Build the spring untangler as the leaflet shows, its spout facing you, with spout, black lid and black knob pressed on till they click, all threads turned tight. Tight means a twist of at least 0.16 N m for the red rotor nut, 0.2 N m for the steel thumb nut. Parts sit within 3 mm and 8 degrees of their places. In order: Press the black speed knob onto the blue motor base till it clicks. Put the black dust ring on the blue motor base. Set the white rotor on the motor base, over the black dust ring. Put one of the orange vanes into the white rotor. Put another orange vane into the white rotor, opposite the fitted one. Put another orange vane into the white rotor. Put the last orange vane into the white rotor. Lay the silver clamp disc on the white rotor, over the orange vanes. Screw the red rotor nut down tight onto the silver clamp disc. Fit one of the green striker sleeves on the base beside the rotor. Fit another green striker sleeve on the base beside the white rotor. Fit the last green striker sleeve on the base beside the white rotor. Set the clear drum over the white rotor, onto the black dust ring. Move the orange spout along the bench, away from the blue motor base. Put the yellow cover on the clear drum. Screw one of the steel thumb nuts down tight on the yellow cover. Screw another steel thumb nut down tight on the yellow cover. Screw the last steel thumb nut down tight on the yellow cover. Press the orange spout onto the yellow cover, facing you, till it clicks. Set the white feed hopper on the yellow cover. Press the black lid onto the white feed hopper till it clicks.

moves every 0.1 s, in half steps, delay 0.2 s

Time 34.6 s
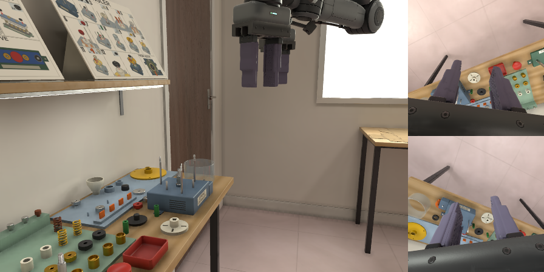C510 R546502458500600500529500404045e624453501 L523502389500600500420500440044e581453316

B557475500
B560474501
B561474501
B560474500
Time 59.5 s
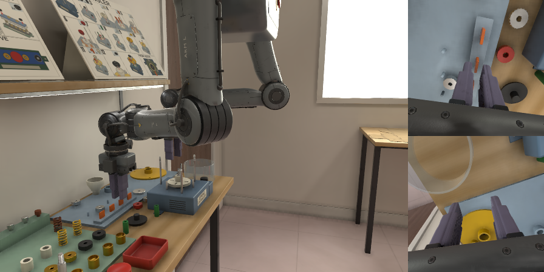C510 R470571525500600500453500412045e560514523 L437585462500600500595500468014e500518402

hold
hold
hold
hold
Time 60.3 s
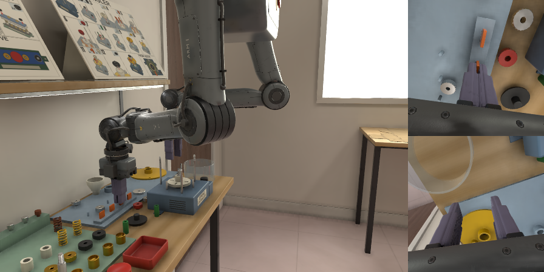C510 R470571525500600500453500412045e560514523 L437587461500600500595500469003e501518403

L549464507500502494500
L578460511503502493500
L597454512503502493500
L600448514
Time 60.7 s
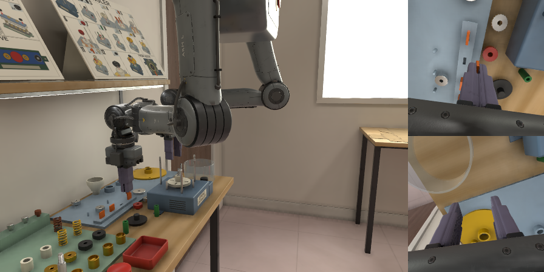C510 R470571525500600500453500412045e560514523 L444578463502600501595498468003e499518397

L595454516498500499500
L592478514498498504500
L582502512498498506500
L562514508498500506500
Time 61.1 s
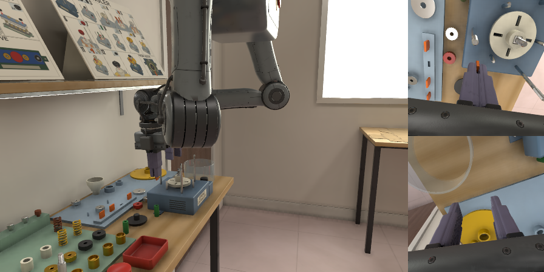C510 R470571525500600500453500412045e560514523 L466568465504600501595497468003e494516385

L534516506
hold
L504502502
hold
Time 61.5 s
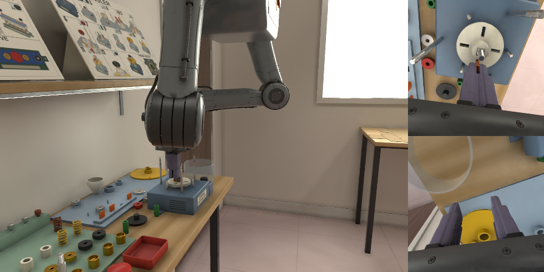C510 R470571525500600500453500412045e560514523 L477571467500600500595500468003e488515381

hold
L498506499
L497514501501498503500
L499516502
L500514500500500500500
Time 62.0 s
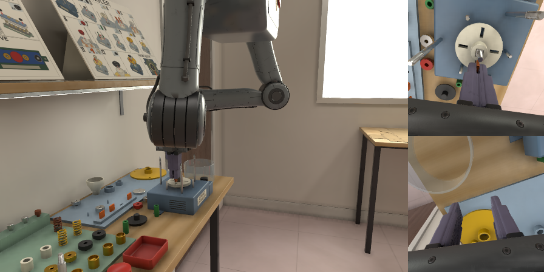C510 R470571525500600500453500412045e560514523 L477571467501600500595499468003e489515381

L500508500
hold
L500502500
hold
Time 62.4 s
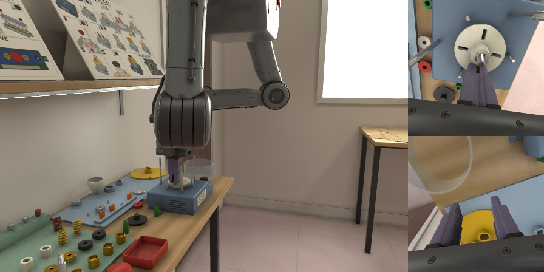C510 R470571525500600500453500412045e560514523 L477574467500600500595500469003e491515382

L500502500500500500510
hold
hold
hold
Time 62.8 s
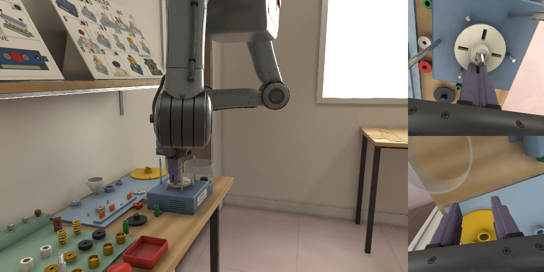C510 R470571525500600500453500412045e560514523 L477574467500600500595500469003e491515382

L500494500
L500468500
L497446497500504500500
L479454483500520500500
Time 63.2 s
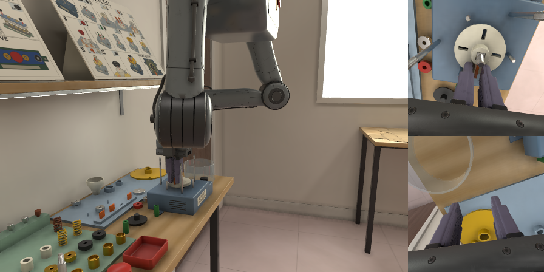C510 R470571525500600500453500412045e560514523 L477574467500600500595500469013e491515382

R498500495500504500500 L464476468500540500500
R493504469500520500500 L452502450498558499500
R488510441500540500470 L444518438498568499500
R479512415500558500500 L446522428500572500500
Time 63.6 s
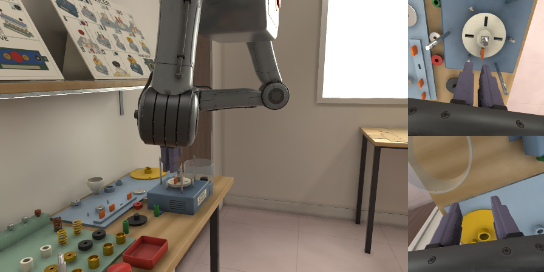C510 R470571525500600500452500412045e560514523 L473565463500600501589501454013e486514377

R471514399498570499500 L452520424501576503500
R461514395498576499500 L460520418499576502500
R452512398500576500500 L466520414499574502500
R444512405500576500500 L476518416499572502500
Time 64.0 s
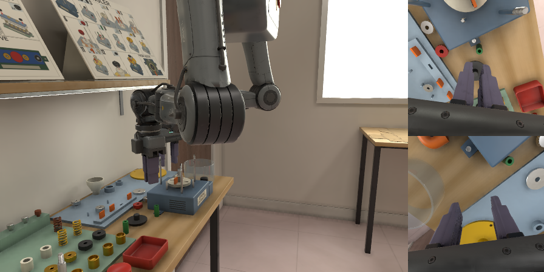C510 R465574508500600500421500439041e552516530 L461569449500600501553500415013e505512372

R437512411499576502500 L487518421499566502500
R433516416497572501500 L491514438499550502500
R433518427497566501500 L495510459499534502500
R447516445500550500500 L497504481499518502500
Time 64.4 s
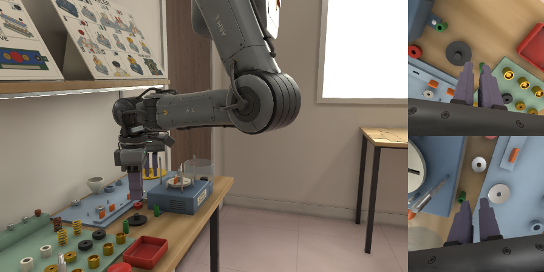C510 R453577487500600501400500492015e531518525 L456573430500600500502500400013e527507377

R463512465500532500500
R482506486500516500500 L500500500
hold
R502500501
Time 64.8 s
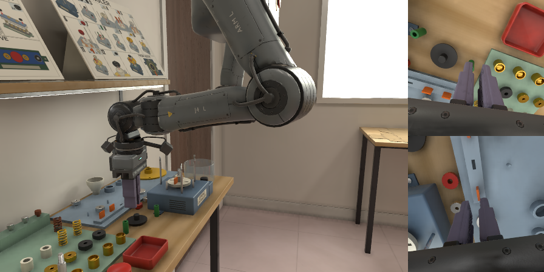C510 R442580474501600500405501531015e518517511 L455574425500600500485500401013e533506380

hold
hold
hold
R499518502
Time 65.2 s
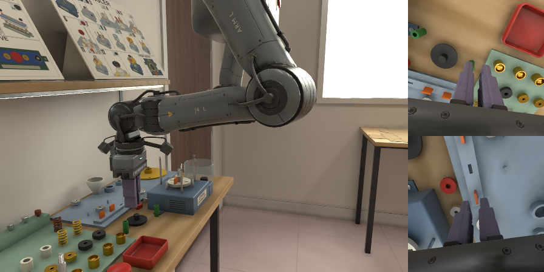C510 R441580474500600500406500533015e518517510 L456574425500600500486500401013e532506380

R497536501500496500500
R500536500
R500524500499498502485
R499514502
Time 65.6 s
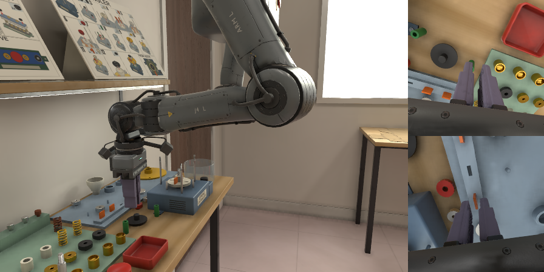C510 R441585474501600500405501531015e519516507 L456574425500600500486500401013e532506380

hold
hold
hold
hold
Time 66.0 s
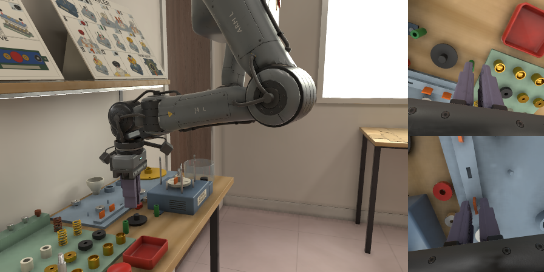C510 R441588474500600500405500531008e520516505 L456574425500600500486500401013e532506380

R500496500
R499478502
R504462506
R524462530
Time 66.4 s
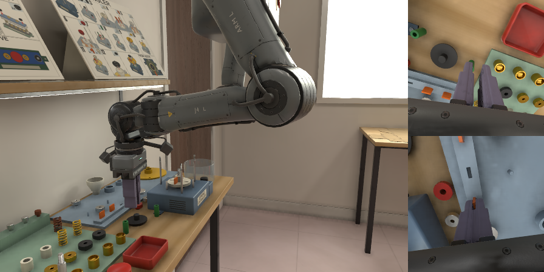C510 R441587474500600500405500531003e520516505 L456574425500600500486500401013e532506380

R545466553
R569468570501500498500
R586464568
R600460540
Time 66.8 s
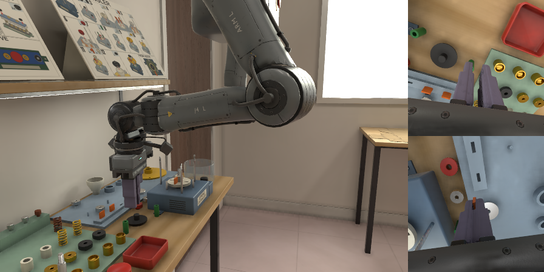C510 R447578482499600500405499531003e523518516 L456574425500600500486500401013e533506380

R607460508
R602470478
R589484459
R565502458
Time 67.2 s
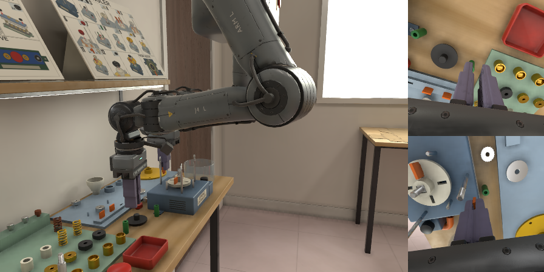C510 R469570488499600500405499531003e535517538 L456574425500600500486500401013e533506380

R541514469
R520512482
hold
hold
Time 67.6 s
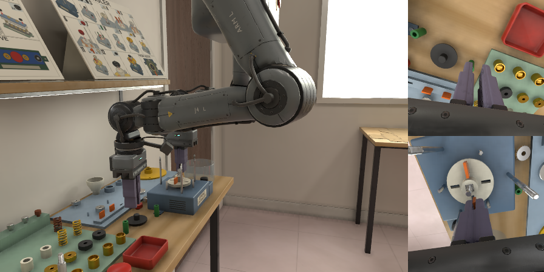C510 R481570481500600500405500531003e536515545 L456574425500600500486500401013e532506380

R500500500
hold
R500506500500502500500
R499512502500504500500
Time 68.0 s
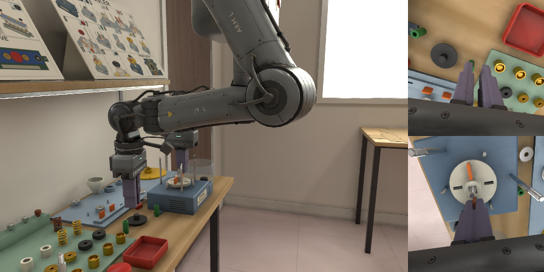C510 R482571480500600500405500531003e536515544 L456574425500600500486500401013e532506380

R499516502
R500514500
R500508500
hold
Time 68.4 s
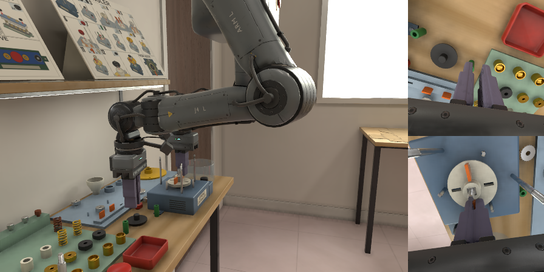C510 R482573480500600500405500533003e538515542 L456574425500600500486500401013e532506380

hold
hold
R500500500500500500510
hold
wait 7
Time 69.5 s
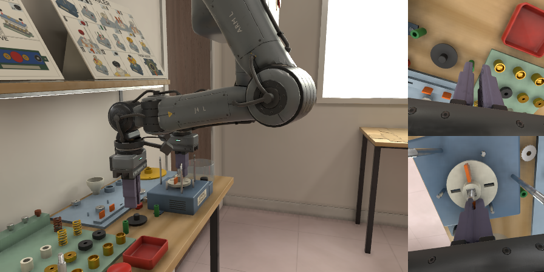C510 R482574481500600500405500533003e539516542 L456574425500600500486500401013e532506380

hold
R500484500 L492502503500490500500
R500454500 L480506511500470500500
R494444515500490504500 L467508521500450500503
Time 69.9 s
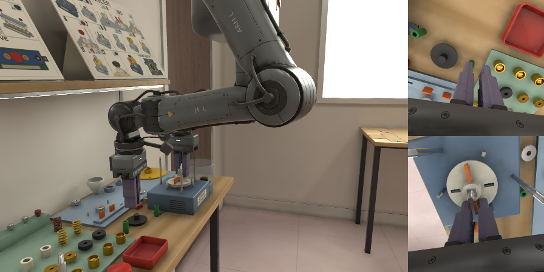C510 R482573480500600500405500533013e539516542 L455574425500600500487500401013e532506380

R485460535499470513500 L456510527500436500500
R483482551500454520500 L454510526501432498500
R479500561502442520500 L459510526501432498500
R474510567504436521500 L459510526500434500500
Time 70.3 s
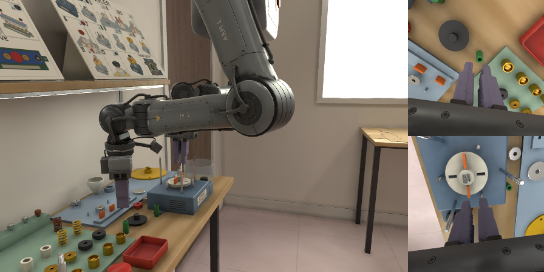C510 R480564485493600499402494518013e534513551 L448576429500600500526500404016e524510382

R475514570508434516500 L458510524500436500500
R479516576511432509500 L458512524500434500500
R478516584513430501500 L456510527500434500500
R481518587516428494500 L458508524500438500500
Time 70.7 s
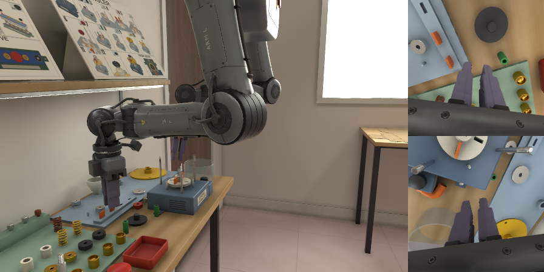C510 R475566500482598497407482469013e557511546 L439579435500600500570500429016e513515389

R485518583515428485500 L466508518500452500500
R487516577511434479500 L477506514499468502500
R491510559506450481500 L489502506499484502500
R494506536504466486500
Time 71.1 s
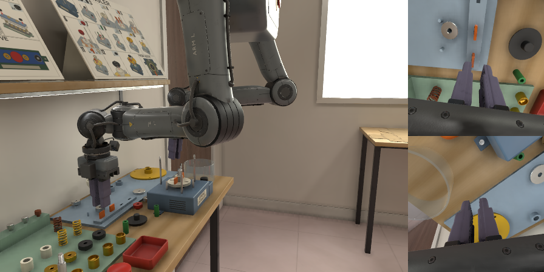C510 R471569518491600498435493424013e567511524 L430581440500600500593500464016e504518396

R499504517503482493500
hold
hold
hold
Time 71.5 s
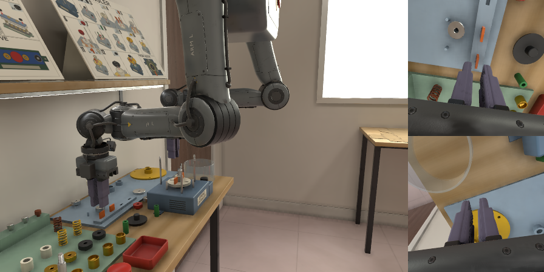C510 R470571526500600500453500412013e560514522 L430581440500600500595500468016e503518397

R498500499 L500518500500498500500
L500534500
L502534501
L503526499500498500484
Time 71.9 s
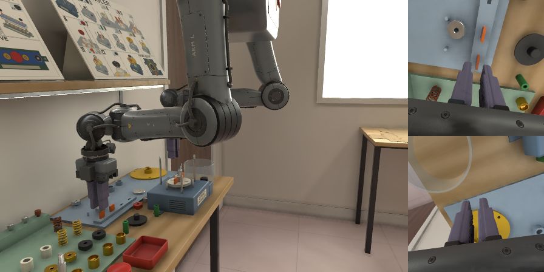C510 R470571525500600500453500412013e560514523 L429583440500600500595500468016e503518398

L501514498
hold
hold
hold
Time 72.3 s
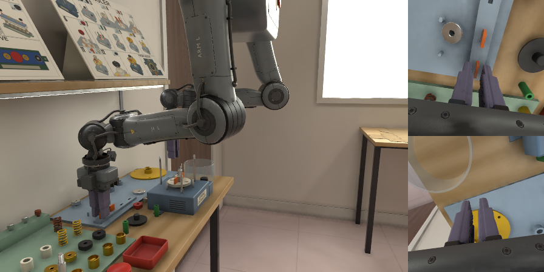C510 R470571525500600500453500412013e560514523 L430588440500600500595500469008e506518404

hold
L500496500
L500480500
L504464500500504500500
L528468501500522500500
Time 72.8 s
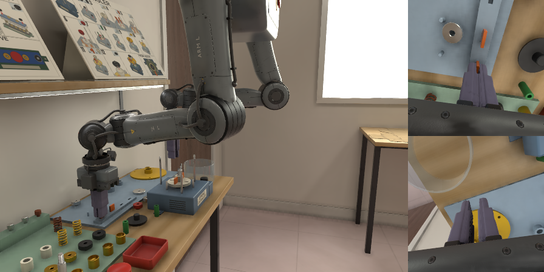C510 R470571525500600500453500412013e560514523 L430587440500600500595500469003e506518404

L553480507500542500500
L569482522500558500500
L573474539500566500500
L570468551501570498500
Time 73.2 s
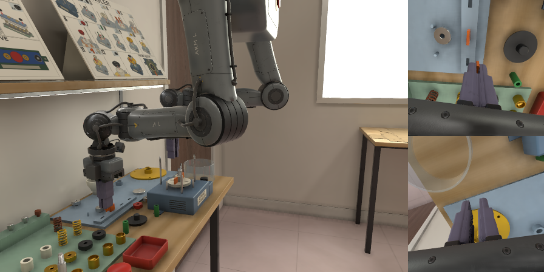C510 R470571525500600500453500412013e560514523 L436581441499600500589501454003e507517394

L569466559501570498500
L565468564501570498500
L560470564500570500500
L554476563500570500500
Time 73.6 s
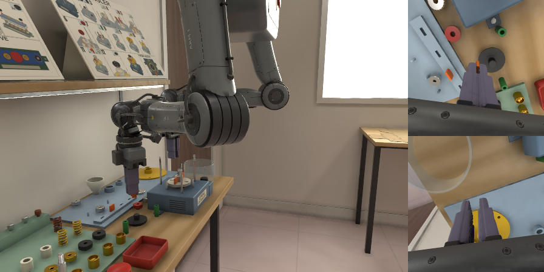C510 R470571525500600500453500412013e560514523 L451575451500600500554500416003e504515381

L550482562501572498500
L550492566501566498500
L550502566501558498500
L539506553500544500500
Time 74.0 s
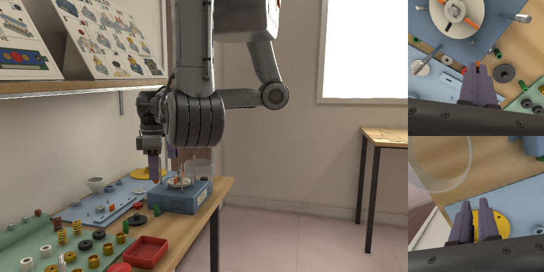C510 R470571525500600500453500412013e560514523 L464570464500600500503500400003e495515381

L524506536500530500500
L510504517
L505502504501504498500
hold
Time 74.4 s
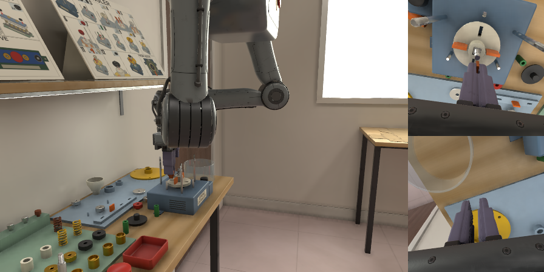C510 R470571526500600500453500412013e560514523 L472570475500600499469499405003e493517388

hold
L497506501
L497512501501500503500
L500516500
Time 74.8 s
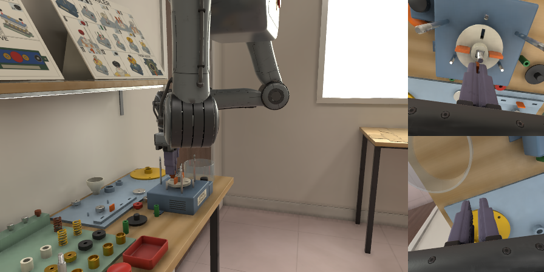C510 R470571525500600500453500412013e560514523 L473571476500600500467500406003e494517389

L498516499
hold
L500502500
hold
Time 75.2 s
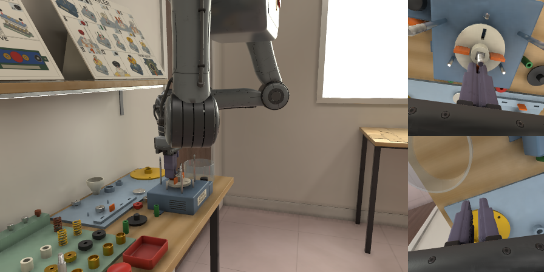C510 R470571525500600500453500412013e560514523 L473574476499600500467500406003e494517389

hold
L500502500500502500510
hold
hold
hold
